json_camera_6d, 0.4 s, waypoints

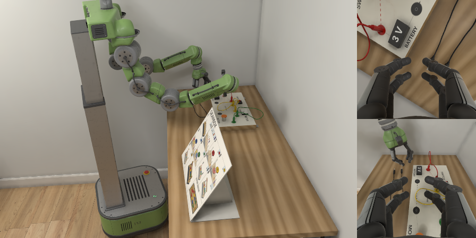R 235 -167 1819, -5 3 100, 99 -9 5, 34, tips 18 -25 146, 18 25 147, -18 25 147, -18 -25 147. L 156 -190 2060, 24 84 49, -83 44 -34, 22, tips 18 19 147, 18 -19 147, -18 -19 146, -18 20 147. Base. Camera 980, -5 -86 -51
{"right": {"position": [0.235, -0.167, 1.819], "rotation": [-0.091, -0.996, 0.025, 0.995, -0.089, 0.051], "gripper": 0.034, "thumb": [0.018, -0.025, 0.146], "index": [0.018, 0.025, 0.147], "middle": [-0.018, 0.025, 0.147], "ring": [-0.018, -0.025, 0.147]}, "left": {"position": [0.156, -0.190, 2.060], "rotation": [0.500, 0.325, -0.802, -0.831, 0.439, -0.341], "gripper": 0.022, "thumb": [0.018, 0.019, 0.147], "index": [0.018, -0.019, 0.147], "middle": [-0.018, -0.019, 0.146], "ring": [-0.018, 0.020, 0.147]}, "base": [0.000, 0.000, 0.000]}

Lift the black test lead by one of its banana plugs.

{"right": {"position": [0.236, -0.166, 1.820], "rotation": [-0.085, -0.996, 0.011, 0.995, -0.085, 0.044], "gripper": 0.034, "thumb": [0.018, -0.025, 0.146], "index": [0.018, 0.025, 0.147], "middle": [-0.018, 0.025, 0.147], "ring": [-0.018, -0.025, 0.147]}, "left": {"position": [0.121, -0.189, 2.073], "rotation": [0.202, 0.495, -0.845, -0.978, 0.146, -0.148], "gripper": 0.022, "thumb": [0.018, 0.019, 0.147], "index": [0.018, -0.019, 0.147], "middle": [-0.018, -0.020, 0.146], "ring": [-0.018, 0.020, 0.147]}, "base": [0.000, 0.000, 0.000]}
